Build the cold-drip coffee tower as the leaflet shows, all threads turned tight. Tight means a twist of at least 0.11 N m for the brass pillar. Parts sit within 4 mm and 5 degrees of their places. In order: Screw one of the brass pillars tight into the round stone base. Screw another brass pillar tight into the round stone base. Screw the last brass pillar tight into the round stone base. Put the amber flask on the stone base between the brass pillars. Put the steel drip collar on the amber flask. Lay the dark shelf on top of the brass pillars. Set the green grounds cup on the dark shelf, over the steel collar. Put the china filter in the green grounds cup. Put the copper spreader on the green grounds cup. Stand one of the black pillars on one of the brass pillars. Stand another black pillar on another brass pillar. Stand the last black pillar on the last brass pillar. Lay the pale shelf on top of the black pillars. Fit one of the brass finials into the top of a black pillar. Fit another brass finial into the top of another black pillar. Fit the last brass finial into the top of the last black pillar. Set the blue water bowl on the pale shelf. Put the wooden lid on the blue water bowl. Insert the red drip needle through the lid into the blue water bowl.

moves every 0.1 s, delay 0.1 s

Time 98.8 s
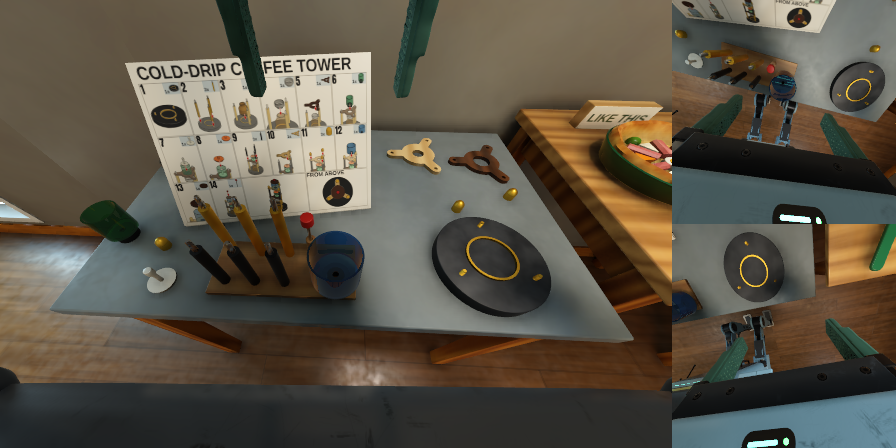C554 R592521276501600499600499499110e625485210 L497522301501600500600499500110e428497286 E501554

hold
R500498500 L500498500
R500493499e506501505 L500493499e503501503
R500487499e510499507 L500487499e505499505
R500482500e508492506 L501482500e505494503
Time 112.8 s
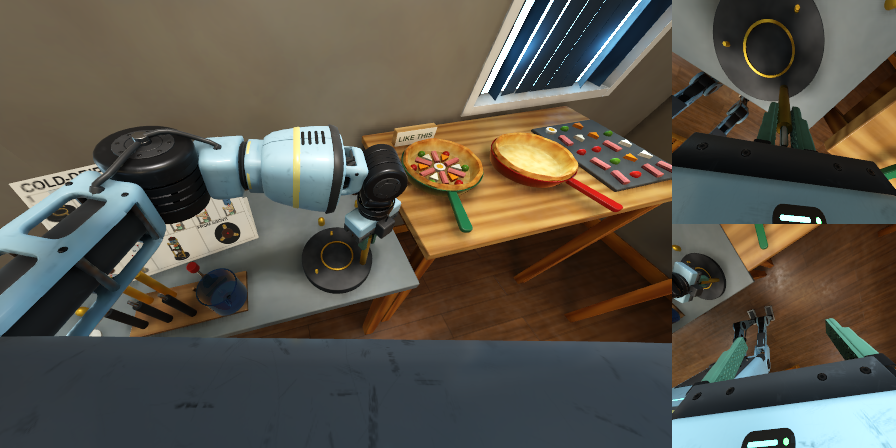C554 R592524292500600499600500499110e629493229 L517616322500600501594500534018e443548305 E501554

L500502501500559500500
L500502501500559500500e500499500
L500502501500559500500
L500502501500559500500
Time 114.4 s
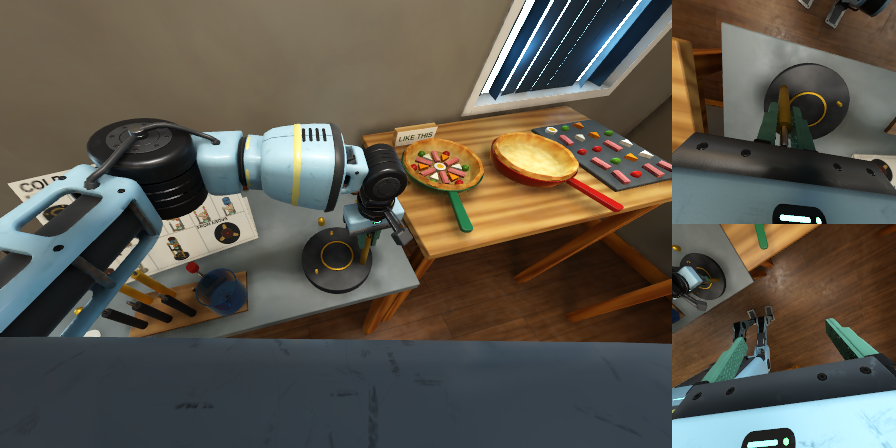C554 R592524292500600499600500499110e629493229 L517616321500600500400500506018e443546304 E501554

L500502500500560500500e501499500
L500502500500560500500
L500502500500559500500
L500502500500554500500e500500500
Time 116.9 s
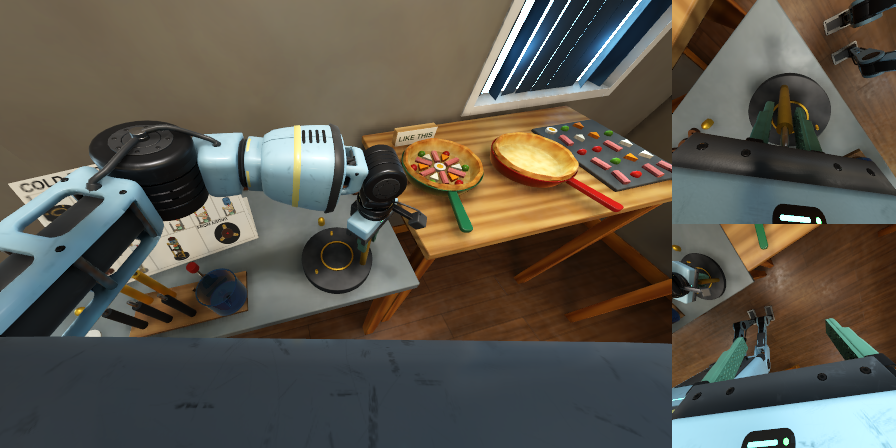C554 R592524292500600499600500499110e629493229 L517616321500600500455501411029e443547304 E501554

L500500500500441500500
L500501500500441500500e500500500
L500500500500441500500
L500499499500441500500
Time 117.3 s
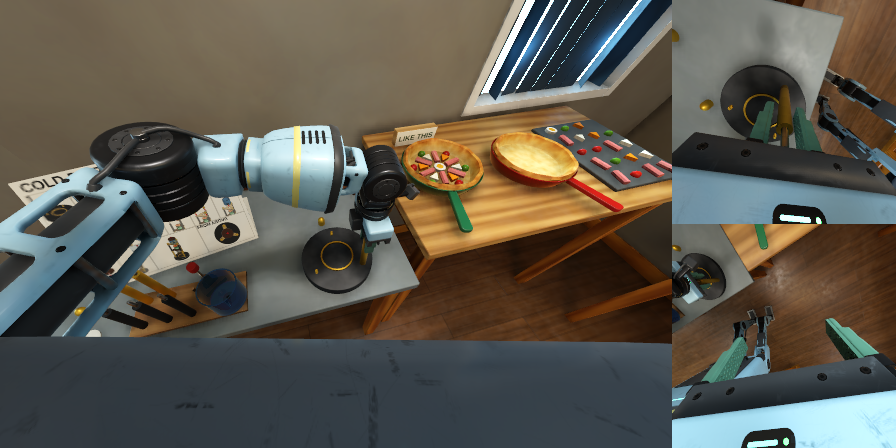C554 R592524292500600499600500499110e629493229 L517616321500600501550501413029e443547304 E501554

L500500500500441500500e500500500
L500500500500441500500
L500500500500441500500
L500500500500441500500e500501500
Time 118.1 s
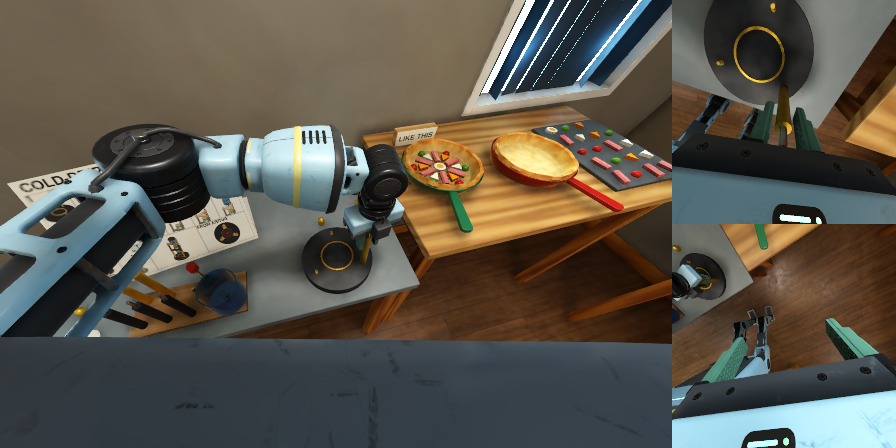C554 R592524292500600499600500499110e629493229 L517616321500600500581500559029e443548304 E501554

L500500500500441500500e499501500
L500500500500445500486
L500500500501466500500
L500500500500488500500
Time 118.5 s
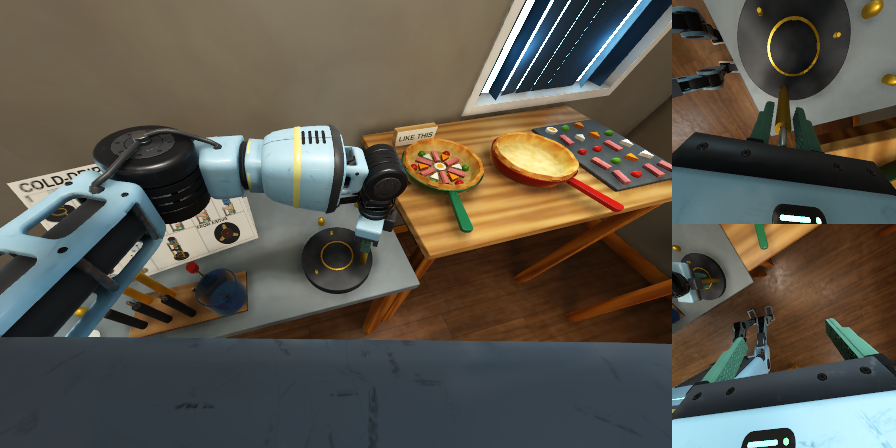C554 R592524292500600499600500499110e629493229 L517616321500600500512500599018e443549304 E501554

L500500501500498500500
L500500500500504500500
L500500500500525500496e501497500
L500500500500547500500
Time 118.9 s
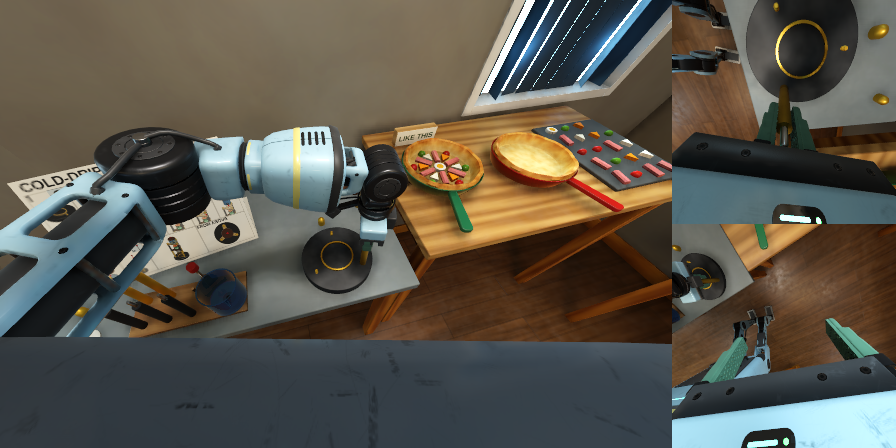C554 R592524292500600499600500499110e629493229 L517616321500600500515500599018e443549304 E501554

L500500500500557500500
L500500500500559500500e501497500
L500500501500559500500
L500500501500559500500
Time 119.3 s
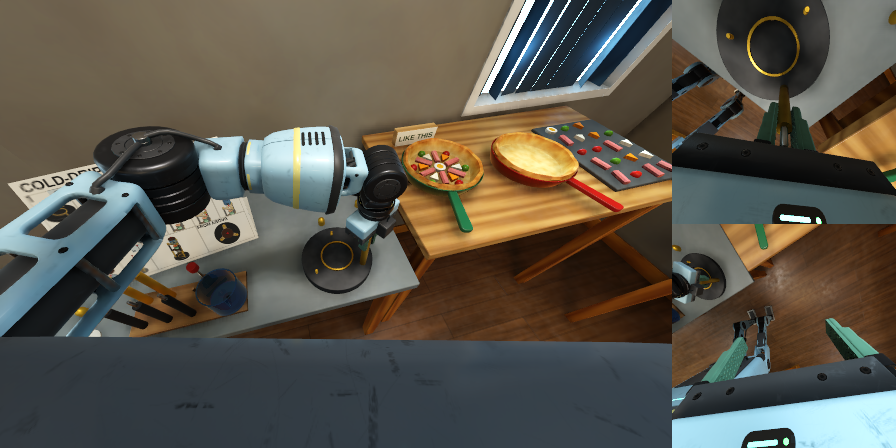C554 R592524292500600499600500499110e629493229 L517617321500600500590500544018e443548304 E501554

L500500501500558500500e501498500
L500500501500559500500
L500500501500559500500
L500500501500559500500e502498501
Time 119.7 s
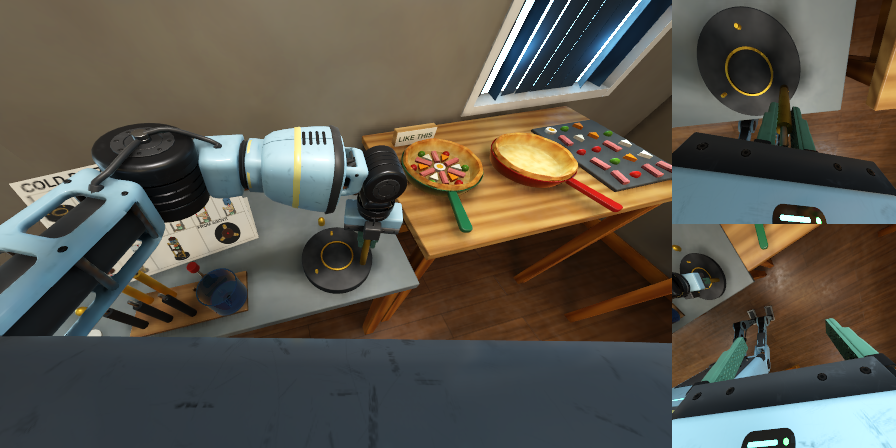C554 R592525292500600499600500499110e629493229 L517617321500600501595500469018e443548304 E501554

L500500501500559500500
L501500501500559500500
L501500501500559500500e501498500
L501500500500559500500
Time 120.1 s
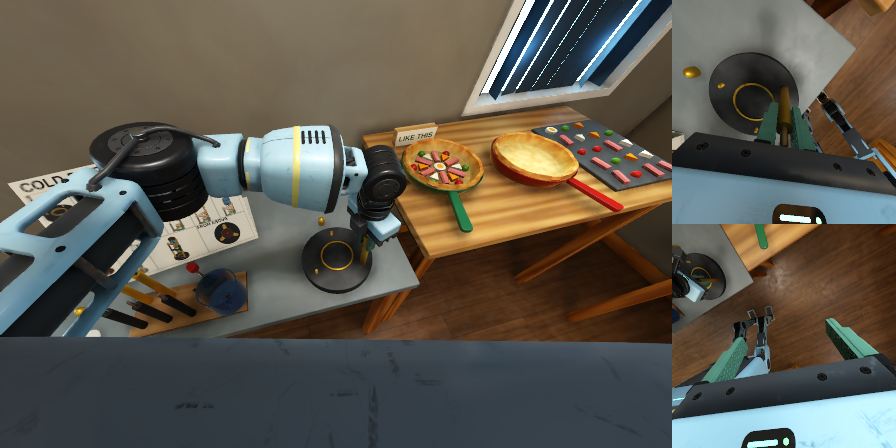C554 R592524292500600499600500499110e629493229 L517616321500600500536500407018e443547304 E501554

L501500500500559500500
L501500500500560500500e501498500
L501500500500559500500
L501500500500559500500
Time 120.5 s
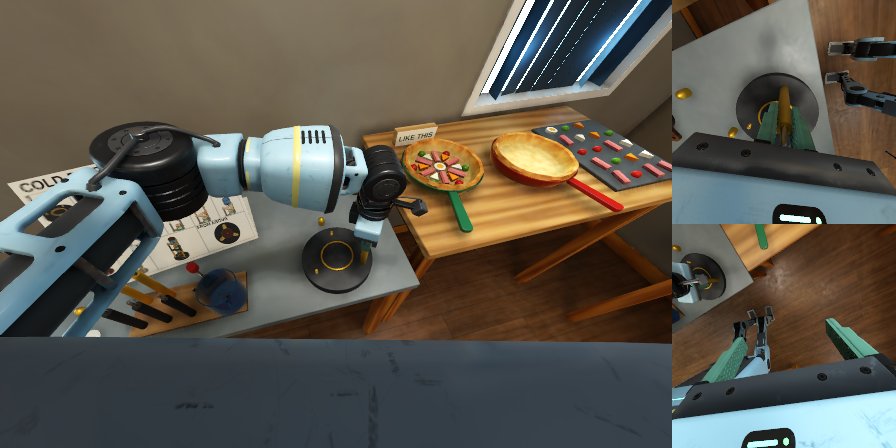C554 R592524292500600499600500499110e629493229 L517617321500600500441500420018e443547304 E501554

L500500500500559500500e501498500
L500500500500559500500
L501500500500559500500
L500500500500559500500e501499500
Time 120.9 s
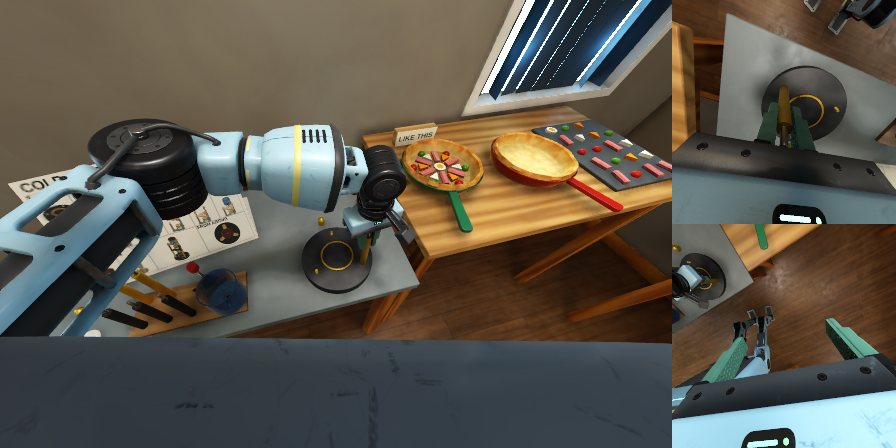C554 R592524292500600499600500499110e629493229 L517617321500600500401500485018e443547304 E501554

L500500500500559500500
L500500500500559500500
L500500500500558500500e500498500
L500500500500555500500
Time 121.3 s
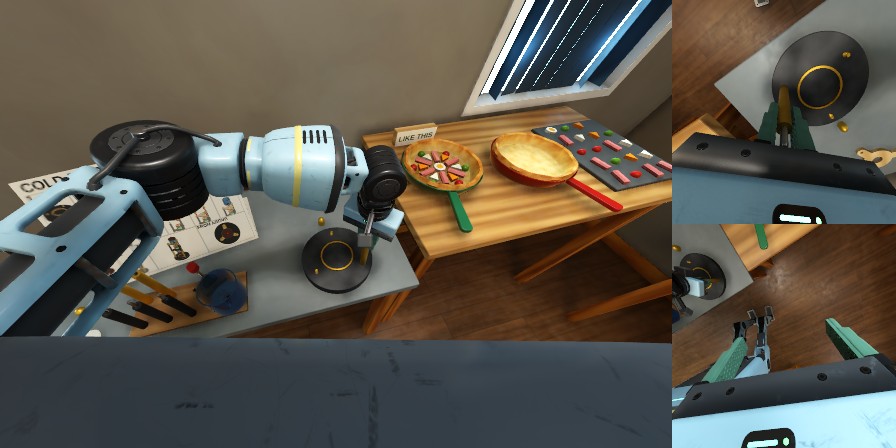C554 R592524292500600499600500499110e629493229 L517617321500600500426500567018e443547304 E501554

L500500500500535500500
L500500500500512500500
hold
hold
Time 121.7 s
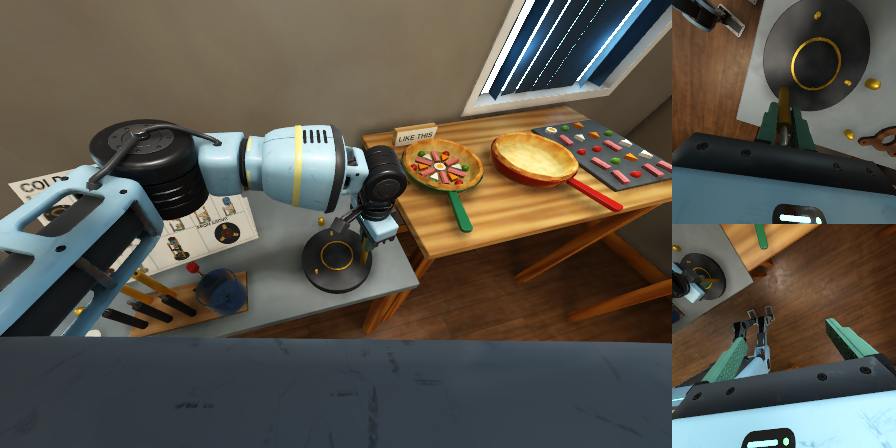C554 R592524292500600499600500499110e629493229 L517617321500600500459500591018e443547304 E501554

L500500500500500500510
hold
hold
hold
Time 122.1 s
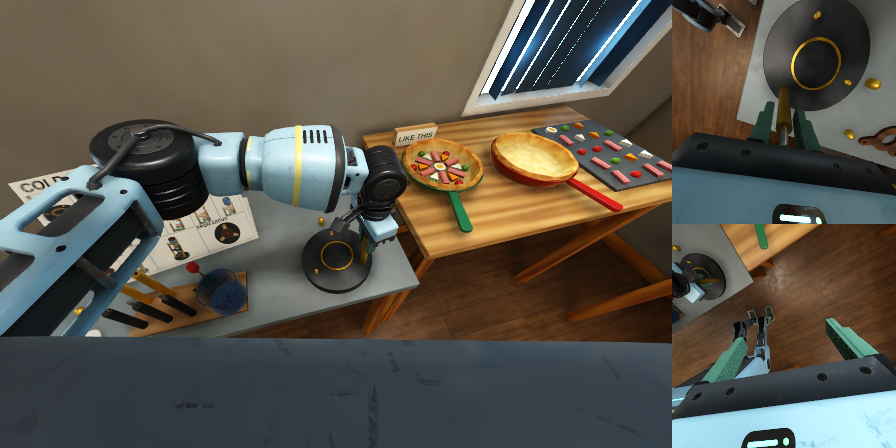C554 R592524292500600499600500499110e629493229 L517617321500600500460500591028e443547304 E501554

L500500500500487500500
L500500500500463500500e500498500
L500500500500446500500
L500500500500442500500
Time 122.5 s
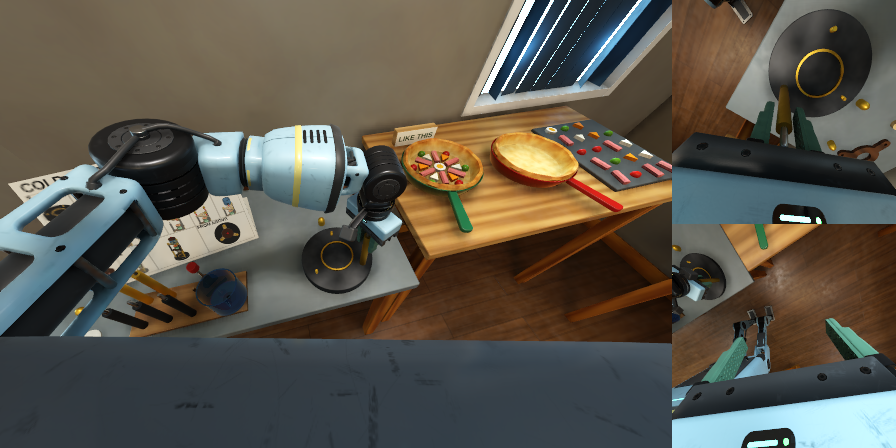C554 R592524292500600499600500499110e629493229 L517617321500600500416500554028e443547304 E501554

L500501500500441500500e500500500
L500500500500441500500
L500500500500442500500
L500500500500441500500e500500500
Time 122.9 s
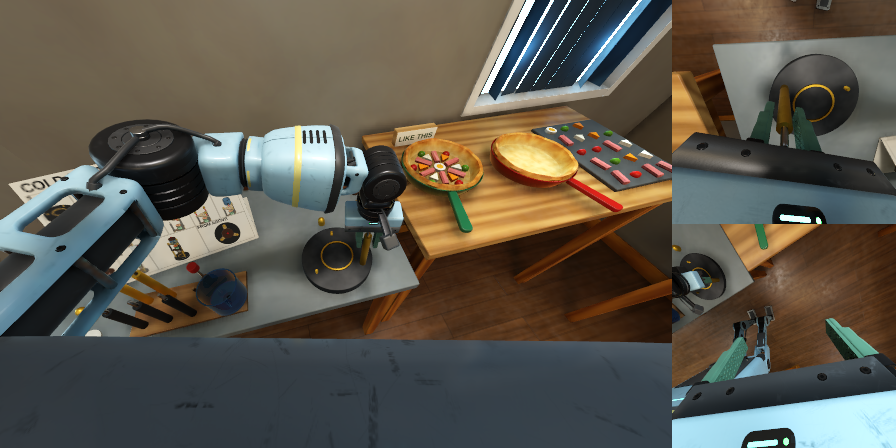C554 R592525292500600499600500499110e629493229 L517617321500600500402501479028e443547304 E501554

L500500500500441500500
L500500500500442500500
L500500500500442500500e501499500
L500500500500441500500
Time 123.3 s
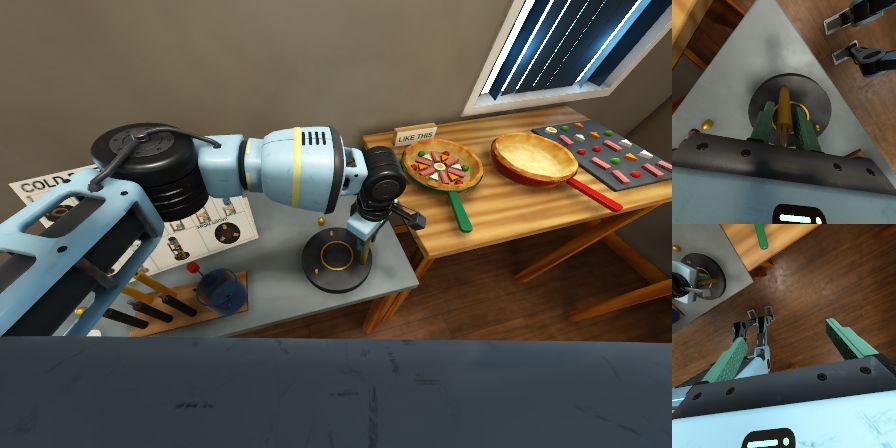C554 R592525292500600499600500499110e629493229 L517617322501600501464501407028e443547304 E501554

L500500500500440500500
L500501500500440500500e501500500
L500500500500441500500
L500499500500441500500
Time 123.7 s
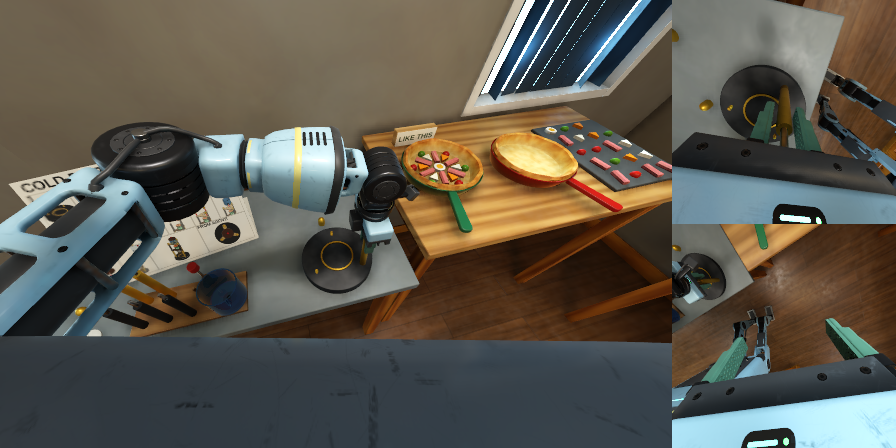C554 R592525292500600499600500499110e629493229 L517617321500600501541501409028e443548304 E501554

L500500500500441500500e500501500
L500500500500442500500
L500500500500442500500e500500500
L500500500500441500500
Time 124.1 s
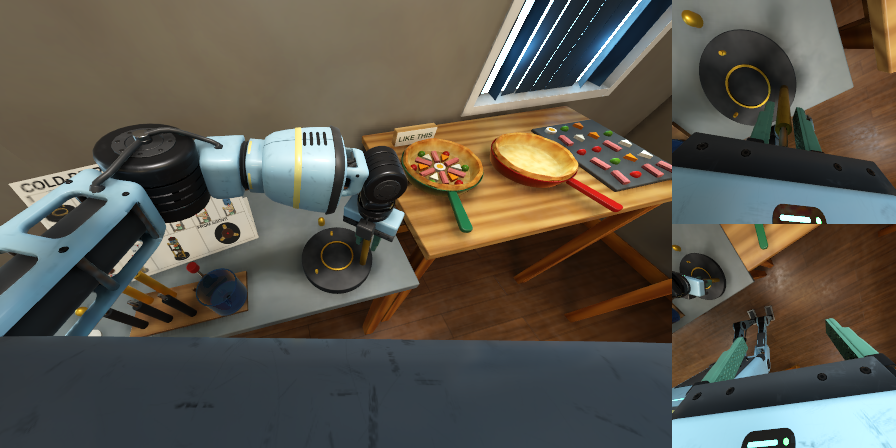C554 R592525292500600499600500499110e629493229 L517617321500600501599501485028e443548304 E501554

L500500500500441500500e500500500
L500500500500441500500
L500500500500441500500
L500500500500441500500e499501500
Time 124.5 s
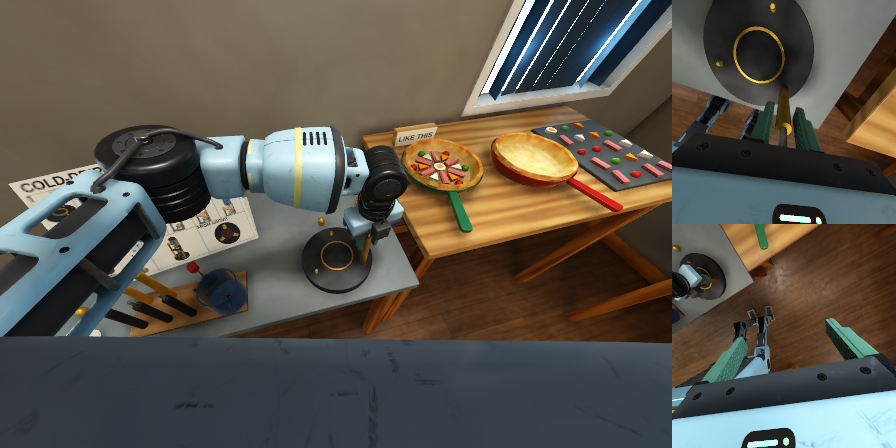C554 R592524292500600499600500499110e629493229 L517617321500600500581500559028e443549304 E501554

L500500500501441500500
L500500500501441500500e499500500
L500500500500454500487
L500500500500478500500
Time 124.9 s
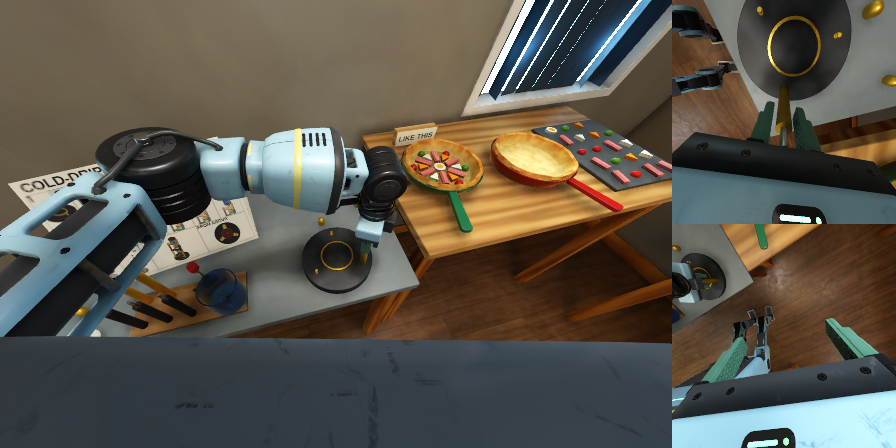C554 R592524292500600499600500499110e629493229 L517617321500600500513500599021e443549304 E501554

hold
hold
L500500500500513500500
L500500500500537500496
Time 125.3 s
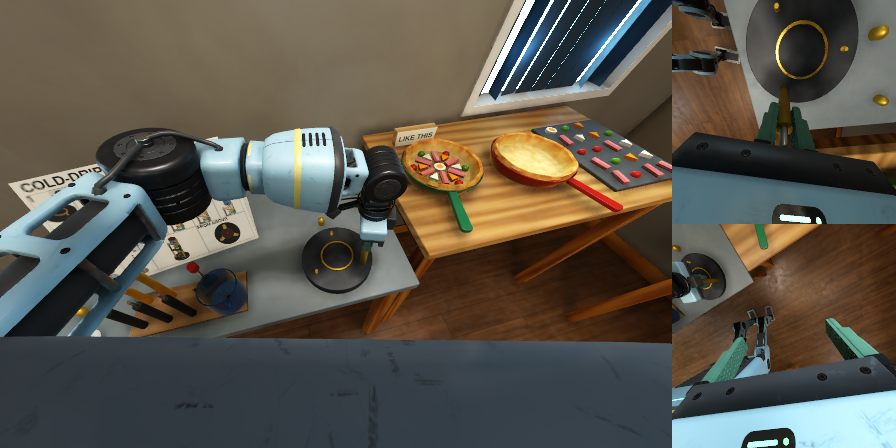C554 R592524292500600499600500499110e629493229 L517617321499600500515500599018e443549304 E501554

L500500500500554500500e500497500
L500500500500558500500
L500500500500558500500
L500500500499559500500e500498500
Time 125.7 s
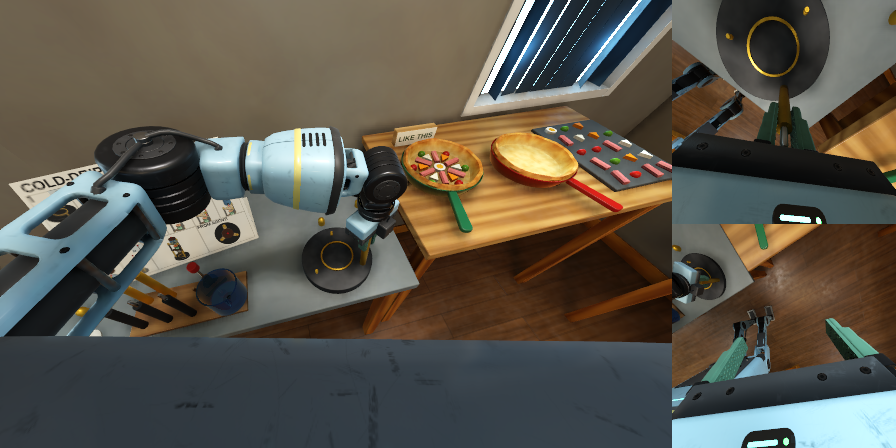C554 R592525292500600499600500499110e629493229 L517617321500600501584500555018e443549304 E501554

L500500500499559500500
L500500500500559500500e502497501
L500500500500559500500
L500500500500560500500
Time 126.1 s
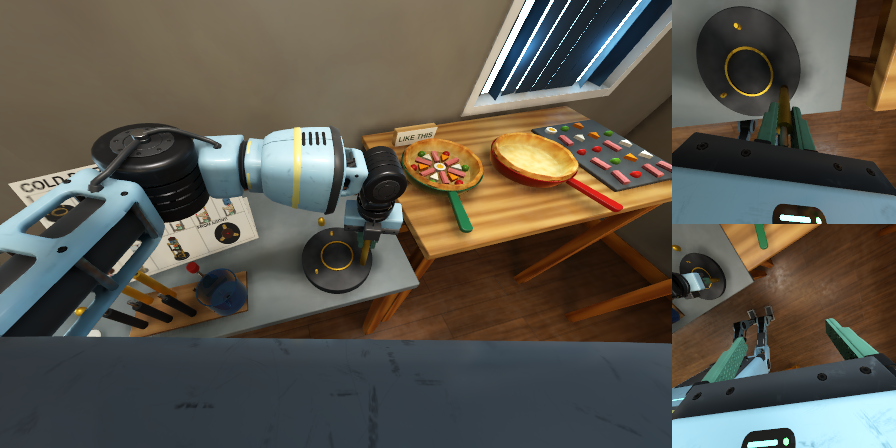C554 R592524292500600499600500499110e629493229 L517617321500600501595500469018e443548304 E501554

L500500500500560500500e501498500
L500500501500559500500
L500500500500558501500
L500500500500558501500e501498500
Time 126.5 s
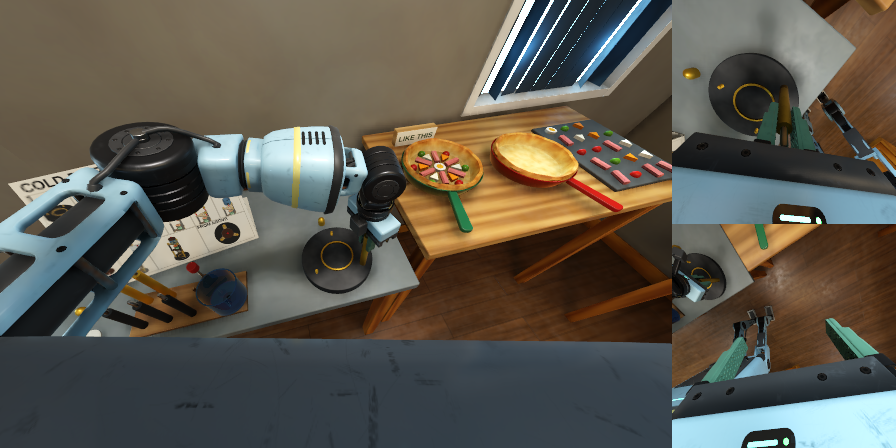C554 R592524292500600499600500499110e629493229 L517617321500600501525500403018e443548304 E501554

L500500500500559500500
L500500500500559500500
L500500500500559500500e502498500
L500500500500559500500
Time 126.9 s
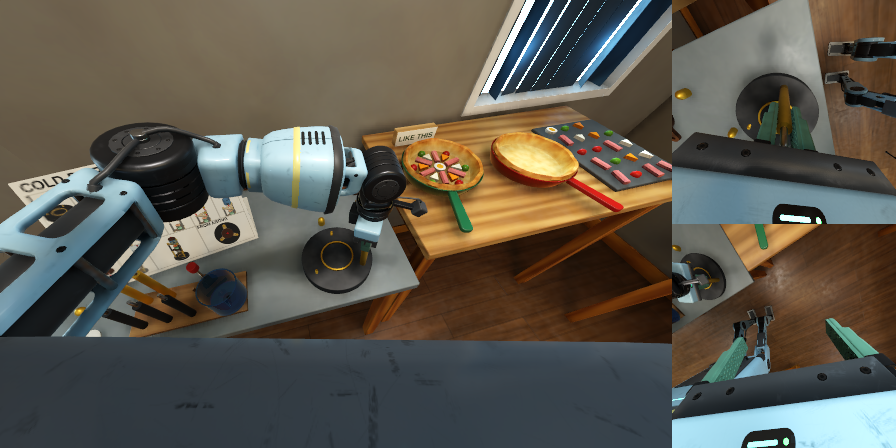C554 R592524292500600499600500499110e629493229 L517617321501600500441500419018e443547304 E501554

L500501500500559500500
L500501500500559500500e501498500
L500501500500559500500
L500501500500559500500
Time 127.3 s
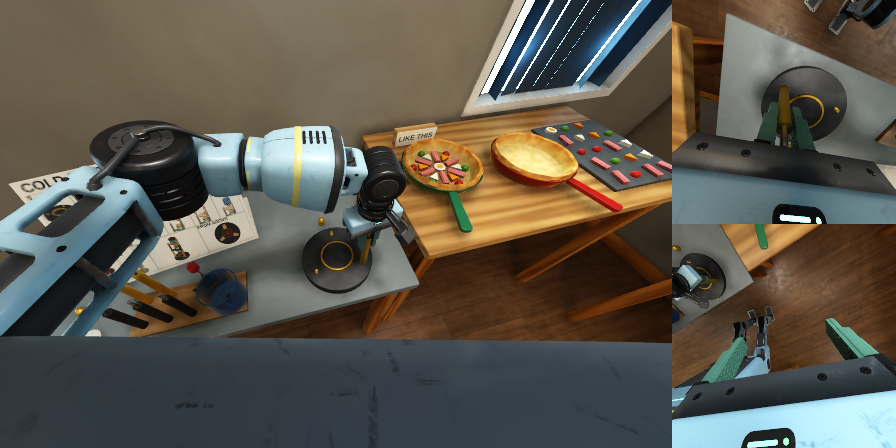C554 R592525292500600499600500499110e629493229 L517617321500600500400500495018e443547304 E501554

L500501500500559500500e500499500
L500501500500559500500
L500501500500559500500
L500501500500559500500e500499500
